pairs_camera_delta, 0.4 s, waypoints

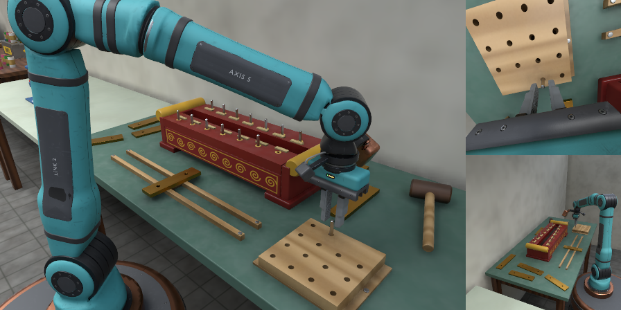R 204 128 749, 3 90 44, -69 -30 66, 22. Camera 1280, -3 -90 -43

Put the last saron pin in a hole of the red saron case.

position x=+1 y=+17 z=+9 rotation rx=-0.1 ry=+0.0 rz=+0.0
